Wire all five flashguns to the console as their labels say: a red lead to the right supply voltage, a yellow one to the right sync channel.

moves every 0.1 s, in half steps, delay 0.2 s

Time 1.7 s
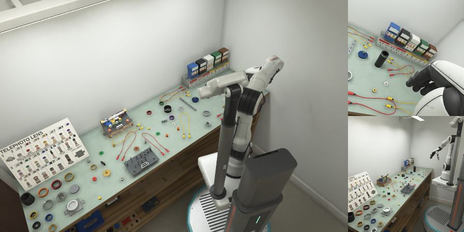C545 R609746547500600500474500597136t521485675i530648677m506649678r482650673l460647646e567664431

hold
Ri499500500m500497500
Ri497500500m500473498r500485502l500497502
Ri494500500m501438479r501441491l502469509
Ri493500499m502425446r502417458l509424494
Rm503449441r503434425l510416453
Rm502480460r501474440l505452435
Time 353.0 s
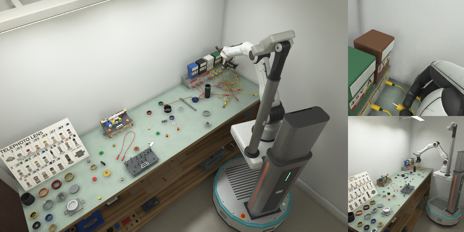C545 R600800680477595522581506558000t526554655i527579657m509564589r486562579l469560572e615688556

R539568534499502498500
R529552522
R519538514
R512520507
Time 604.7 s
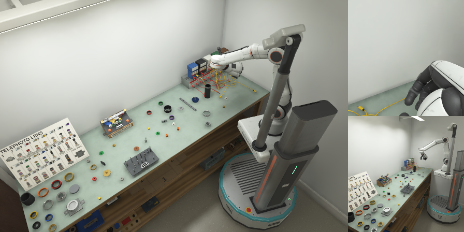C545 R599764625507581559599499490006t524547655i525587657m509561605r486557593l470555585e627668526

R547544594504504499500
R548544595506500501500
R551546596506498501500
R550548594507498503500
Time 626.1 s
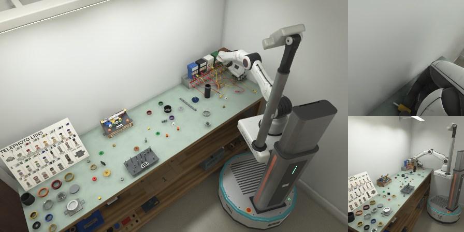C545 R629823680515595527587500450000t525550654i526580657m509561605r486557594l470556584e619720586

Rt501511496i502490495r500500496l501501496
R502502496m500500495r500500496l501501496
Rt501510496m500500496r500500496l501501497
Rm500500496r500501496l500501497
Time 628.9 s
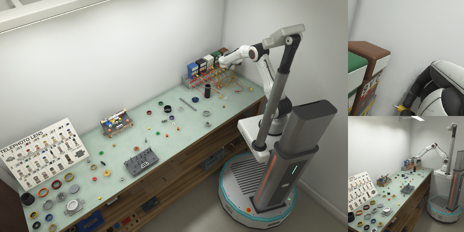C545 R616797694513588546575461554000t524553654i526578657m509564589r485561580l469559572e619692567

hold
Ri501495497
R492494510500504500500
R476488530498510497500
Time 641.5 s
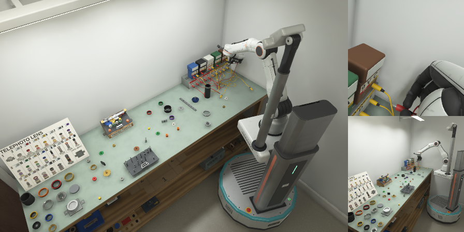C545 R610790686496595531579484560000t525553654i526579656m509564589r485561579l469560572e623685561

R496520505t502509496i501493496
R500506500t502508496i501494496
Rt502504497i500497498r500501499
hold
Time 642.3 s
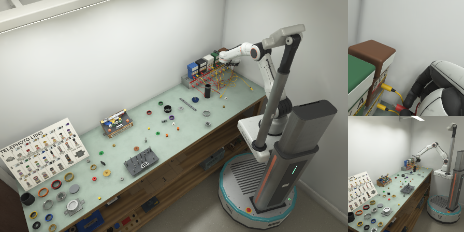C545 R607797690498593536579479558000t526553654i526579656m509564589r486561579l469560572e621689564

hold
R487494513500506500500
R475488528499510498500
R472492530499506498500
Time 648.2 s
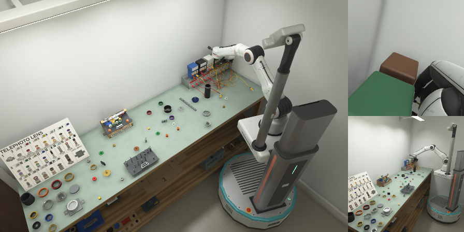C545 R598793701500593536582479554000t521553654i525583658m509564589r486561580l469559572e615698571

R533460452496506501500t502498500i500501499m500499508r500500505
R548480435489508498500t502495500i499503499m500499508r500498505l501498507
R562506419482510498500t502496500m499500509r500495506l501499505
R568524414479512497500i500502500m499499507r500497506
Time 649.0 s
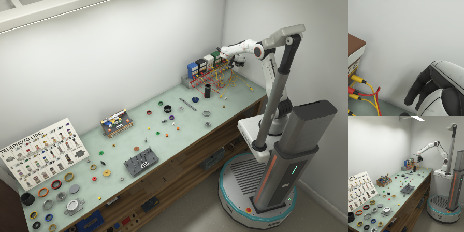C545 R621794668505599515588489545006t524547654i525587657m509561604r486556591l470555582e624682557

R568536417476518499500r500501502
R566538418476518499500
R568538417476518499500l500500501
R564540419476518499500
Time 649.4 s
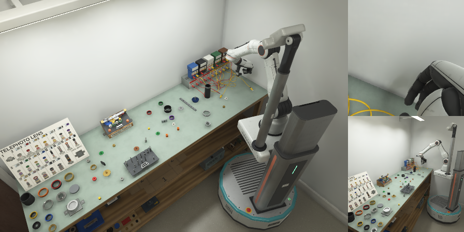C545 R633801651506600500593495536006t524547654i525587657m509562605r486557593l470555584e629679555

R562540423476518499500
R552538437479514497500
R541536449483510497500
R524536470490506499500
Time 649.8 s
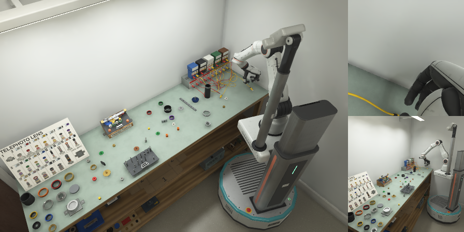C545 R647811633505598481597500524006t524547654i525587657m509562605r486557594l469555585e632679556

R510534486
R504520495
hold
hold
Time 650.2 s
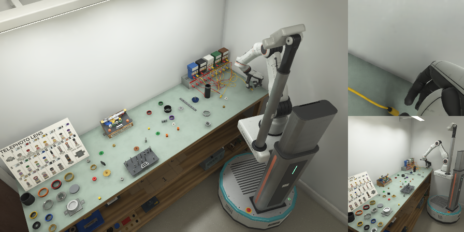C545 R649817630505597478597500522006t524547654i525587657m509562605r486557594l469555585e633681559

R501498497506484501500
R502500496509470503500
R504500492512466504500
R504502495512468504500
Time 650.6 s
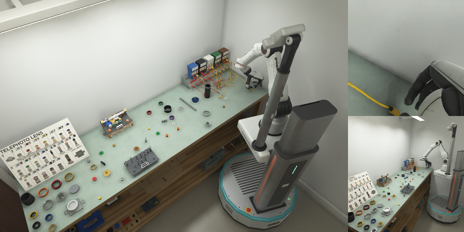C545 R649817630506598483593500537006t524547654i525587657m509562605r486557594l469555585e634679555

R496512505507480503500
R489522517
R490524518
R494520509
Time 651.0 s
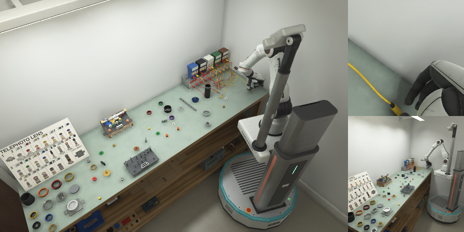C545 R649820632506599488588500548006t524547654i525587657m509562605r486557594l469555585e634677553

R497514502
R500510500
hold
hold
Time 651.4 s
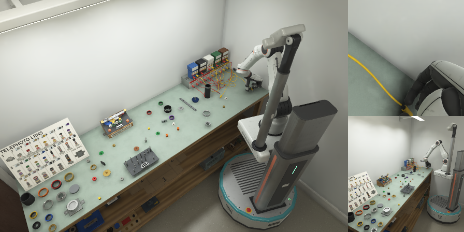C545 R648823633506599488588500547006t524547654i525586656m509562605r486557594l469555585e633679557

hold
hold
hold
R501502497
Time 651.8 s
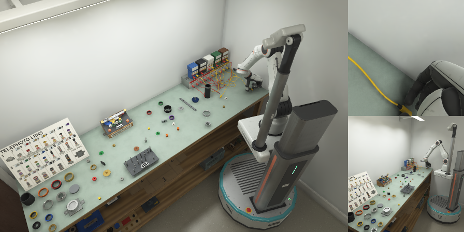C545 R648823633506599488588500547006t524547654i525586656m509562605r486557594l469555585e633679557

Rt501503500i500497501
Rt501504501i500496501
R501500497t500504501i500496501
Rt500503500i500496500
Rt500503500i501495501
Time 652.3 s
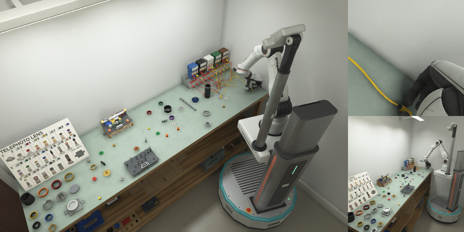C545 R648823633506599488588500548000t524551655i526583656m509562605r486557594l469555585e633679556

Rt500504500
Rt500500499i500500499
Rt500504497i500497497m500500498r500501498l501501498
Rt501508495i501493495m500499495r500500496l501501496
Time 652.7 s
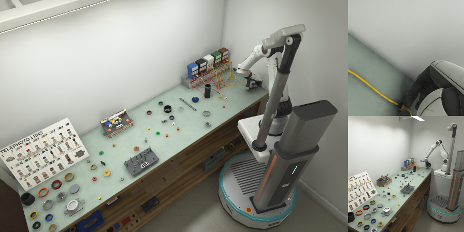C545 R648823633506599488588500548000t524552655i526581656m509562605r486557594l469555585e633679556

Rt502510495i502491496r500500496
R501500497m500500495r500500496l501501496
Ri501491496m500500495r500500496l501501497
R502502499m500500496r500501496l501501497
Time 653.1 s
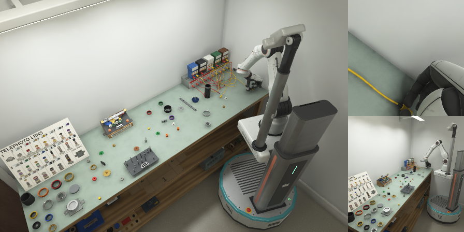C545 R648823633506599488588500548000t525554654i527580655m509562599r486557588l470557580e633679556

Rm500500496r500501496l500501497
Rm500500496r499501496l500500497
Rm500500496r499501496l500501497
Rm500501496r499501497l500501497
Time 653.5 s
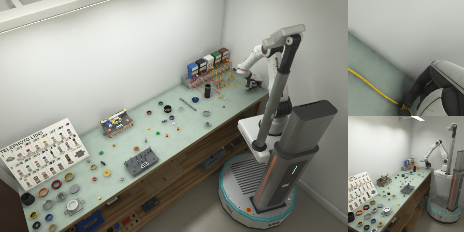C545 R648823633506599488588500548000t525553654i526579655m509562594r486558584l470558576e633679557

hold
Rm500502498r500502498l500501498
hold
hold
R498482497500504500500
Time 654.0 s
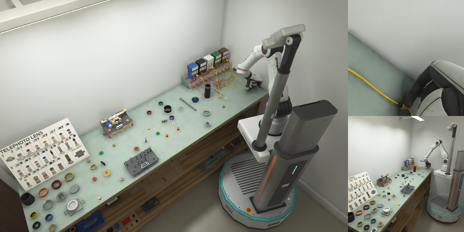C545 R648823633506599488588500548000t525553654i526579655m509564589r486560580l469560572e633679557

R494466494503510501500
R478464488507530503500
R465472480507548503500t501508496r499501499
R458482480505558504500t501509496i502491496
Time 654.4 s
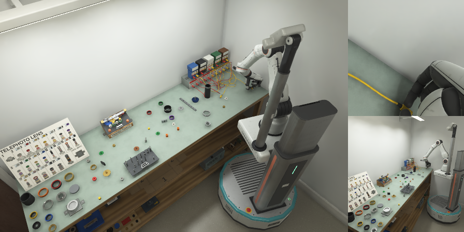C545 R645818632504599490593500537000t525553654i526579656m509564589r486560580l469560572e633678554

R457492483503562505500
R460498486501562504500r500501500
R462500486501564504500
R465500490499564506500
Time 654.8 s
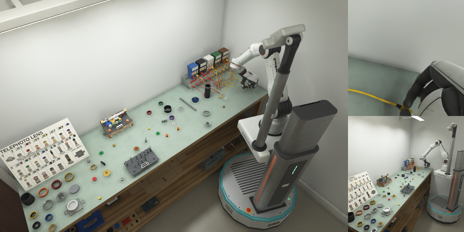C545 R635816628498600494599501487000t525554654i527579656m509564589r485561579l469560572e628681558

R464500493497564507500
R462502496494564506500
R462504496492562505500
R460510498489560505500
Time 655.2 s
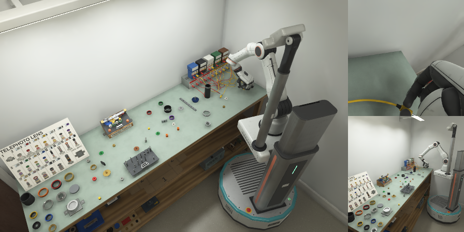C545 R627816627493600496585504447000t525554654i527579656m509564589r486561579l469560572e626688565

R460516498487556506500
R473526499492538505500
R488530500495518503500
R497520499
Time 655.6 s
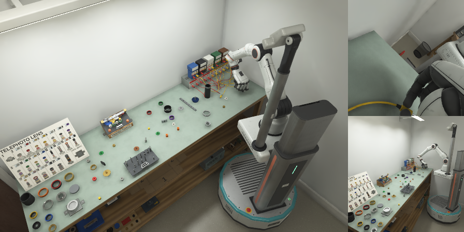C545 R619820627489599492558500419000t525554654i527579656m509564589r486561579l469560572e626697574

R502506499499502503500
Rt501507497i501492496
Rt500504499i500495498m500500499
Rt500503499i500497498
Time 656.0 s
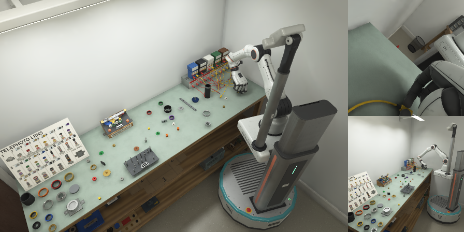C545 R618822627487599491556500417000t525554654i527579656m509564589r486561579l469560572e626699576

hold
Rt500501499i500498499
Rt501500500i501500500m500500501
Rt500499500i500501500
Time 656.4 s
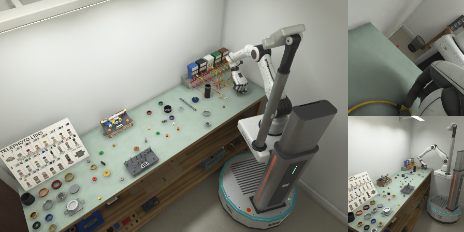C545 R618822627487599491556500417000t524553654i526580656m509564588r486561579l469560572e626699576

Rt500498500i500502500
Rt500497500i499502500
Rt500495500i499505500m500499503r500499502l500499502
Ri499505500m500499508r500496505l501498505
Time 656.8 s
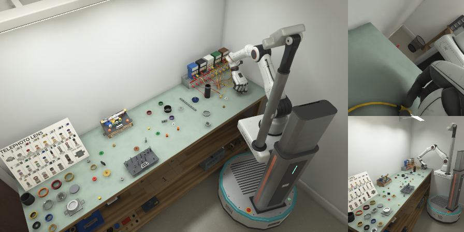C545 R618822627487599491556500417001t525550654i526582656m509564589r486561580l469560572e626699576

Rm500499508r500497509l501497508
Rm500500509r500500506l501499504
Rm500500503r500500503l501497504
R500492500m499500503r500500503l501498504
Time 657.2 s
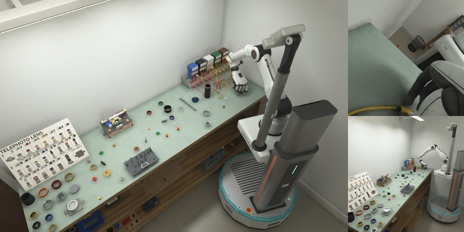C545 R618822627487599491556500417006t525547654i525587656m509562600r486558588l469557579e626699576

R499482498m499500503
R492472491r500500503
R479470483m500500503r500500503l500501502
R480478484m500500503
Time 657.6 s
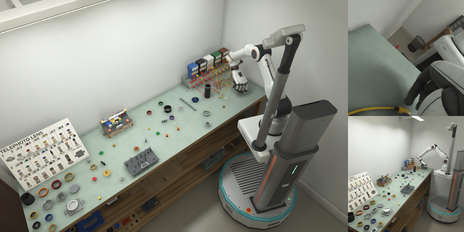C545 R617818626487599491556500417006t525547654i525587657m509562603r486558592l470555583e626697574

R492490491r500499502
hold
hold
R502480499
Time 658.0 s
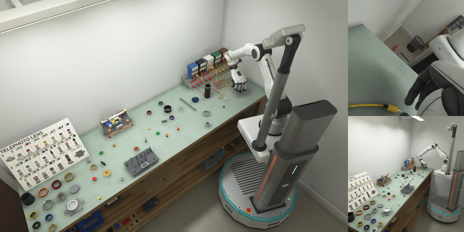C545 R614816625487599491556500417006t525547654i525587657m509562605r486557594l469556585e625695572

R503462501501496504500
R507468500504480521500
R511484498507462536500
R512492500509454542500
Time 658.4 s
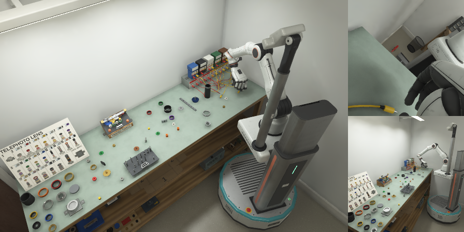C545 R614811625481598491561505421006t525547654i525587657m509562605r486557594l469556585e627691569

R511492502511452543500
R511492502515450541500
R511492502517450537500
R509494503518450534500
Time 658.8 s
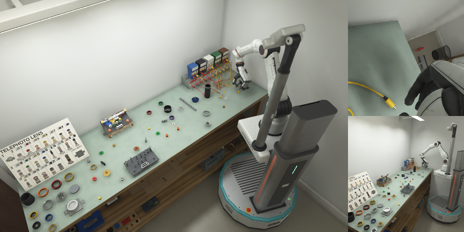C545 R615809625454588487579534449006t525547654i525587657m509562605r486557594l469556585e634683561

R509494503521450532500
R509494503524448530500
R508494504526448528500
R508494504527448523500
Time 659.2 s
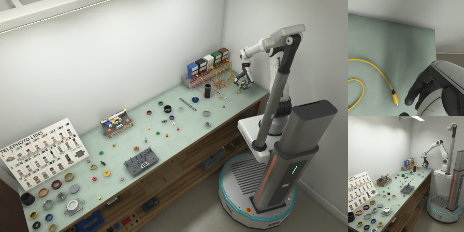C545 R616808626439576477579562495006t525547654i525587657m509562605r486557594l469556585e639677555

R508494504529446519500
R506494506530446516500
R504496507532446512500
R505496504533446510500
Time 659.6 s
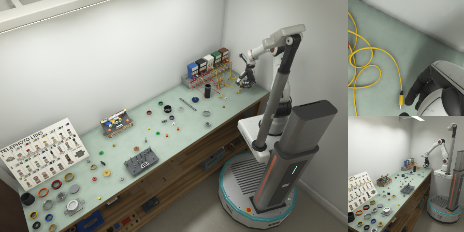C545 R617807627439573468564569534006t525547654i525587657m509562605r486557594l469556585e643674550

R504494502532444508500
R502496503532446505500
R502496506533446502500
R502496503532444501500
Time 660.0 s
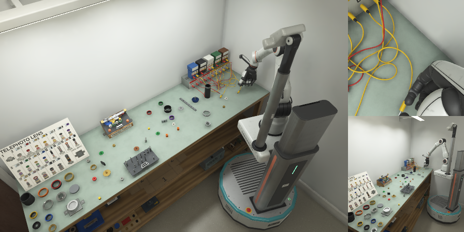C545 R619807628452579462533557575006t525547654i525587657m509562605r486557594l469556585e645672546

R502496503531444499500
R502498503528446499500
R502500503526448500500
R503502501524452501500
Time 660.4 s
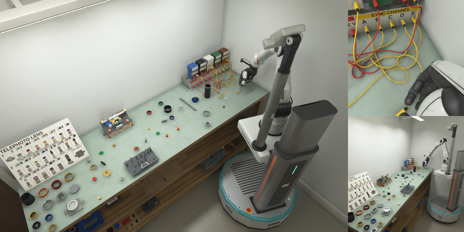C545 R620807629468587463502540592006t525547654i525587657m509562605r486557594l469556585e645671544

R502504499523454502500
R503504501521456503500
R503506501520456506500
R502508499522458507500
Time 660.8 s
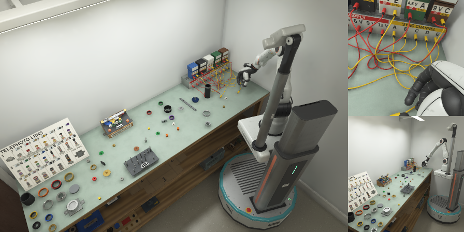C545 R622808630481593469468524592006t525547654i525587657m509562605r486557594l469556585e647672545

R503510498523462509500
R505512497523466509500
R502516496523472509500
R501528494513484506500
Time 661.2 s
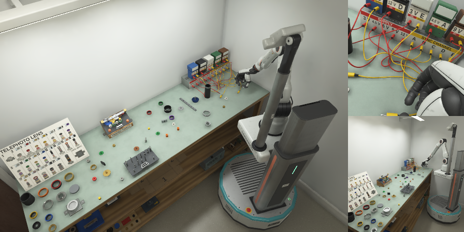C545 R623811631484597482438504579006t525547654i525587657m509562605r486557594l469556585e650673548

R501534497504494502500
R502522499
R502506499
hold
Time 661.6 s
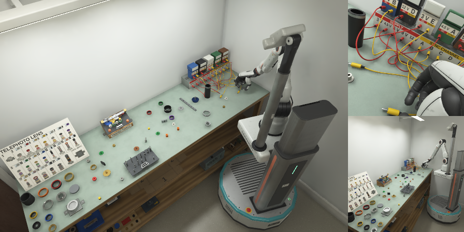C545 R623817631484597485434500575006t525547654i525587657m509562605r486557594l469556585e651676553

hold
R498502504500476500500
R494506506500456500500
R491516497498468501500
R486524483
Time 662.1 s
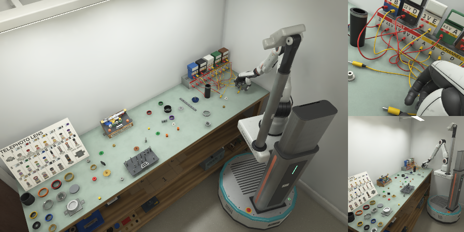C545 R622817631485598484426500567006t525547654i525587657m509562605r486557594l469556585e652679557

R490524481
R494520487
R497516495
R499510498
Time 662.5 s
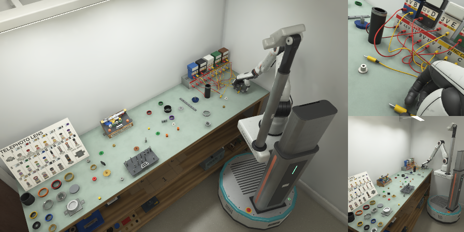C545 R620823628487597481420501560006t525547654i525587657m509562605r486557594l469556585e651681560

hold
Ri500500501
Rt500501500i500499500r500500499
Rt500504499i500496499m500500497r500501496l501500497
Rt500506498i501494498m500500495r500500496l501501496
Rr500500496
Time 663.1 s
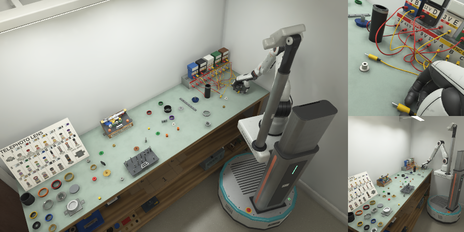C545 R620824628486597482420500560005t525547654i525586656m509562605r486557593l469556585e651682561

Rt500504499i501496499m500500495r500500496l501501496
Rt501507499i501494498m500500496r500500496
Rt501507498i501494497m500500496r500501496l500501497
R501500497t501508498i501492497m500500496r500501496l500501497
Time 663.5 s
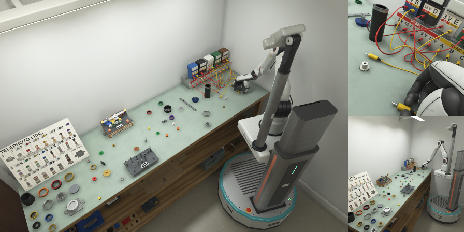C545 R620824628486597481420500560000t525553652i526581654m509562598r486557588l470557579e651682561

R501502497m500500496r500501496l500501497
Rm500500496r500501496l500501497
Rt500508497i501492497m500501497l500501497
Rm500502498r499502498
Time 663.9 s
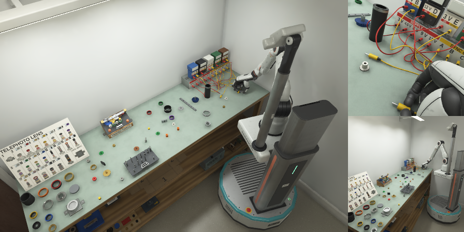C545 R620824628486597482420500560000t525554652i526580655m509562593r486558583l470558575e651682561

Rm500502498
R501498497
R501482497t501508497r500502499
R498460501
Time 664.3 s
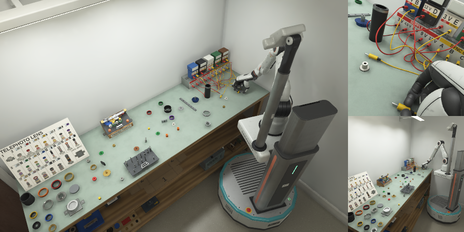C545 R620824628486597481420500560000t525554653i526580655m509564589r486560580l469559573e651681561

R493436507493508497500
R485424510485518495500t501505499i501495498l500500499
R479422516480526494500t501506498i501494497
R479426519477530491500t501507497i501493497
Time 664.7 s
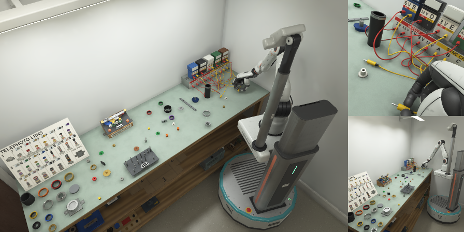C545 R619814629487597479423503564000t525554653i526580655m509564589r486561580l469559572e649677554

R476430518476534489500t501508496i501491496
R477436515478538488500t502509496
R475440516480540487500i502491495
R470444517482542488500t502510496i502490495
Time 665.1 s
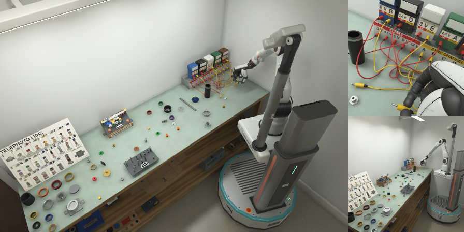C545 R614798633486593466441520579000t525554653i526580656m509564589r486561579l469559572e645673547

R466450518485542488500t501510496
R463458517487544487500
R459464517490546488500
R455470515494546487500
